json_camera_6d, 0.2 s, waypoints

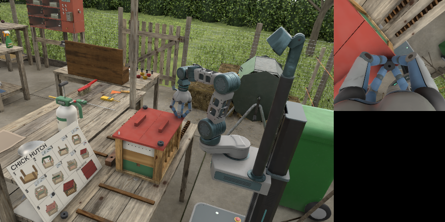R 80 19 1503, -8 89 45, 97 18 -19, 24, tips 0 -22 156, 22 0 157, 0 21 157, -21 0 156. Base. Camera 950, 8 -89 -45
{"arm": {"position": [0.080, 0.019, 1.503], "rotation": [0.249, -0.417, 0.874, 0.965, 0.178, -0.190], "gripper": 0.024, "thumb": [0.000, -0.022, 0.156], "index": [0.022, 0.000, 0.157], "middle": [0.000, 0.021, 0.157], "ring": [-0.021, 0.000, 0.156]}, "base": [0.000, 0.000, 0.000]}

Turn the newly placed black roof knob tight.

{"arm": {"position": [0.080, 0.017, 1.502], "rotation": [0.167, -0.432, 0.886, 0.983, 0.146, -0.114], "gripper": 0.029, "thumb": [0.000, -0.025, 0.156], "index": [0.026, 0.000, 0.157], "middle": [0.000, 0.025, 0.157], "ring": [-0.025, 0.000, 0.156]}, "base": [0.000, 0.000, -0.001]}
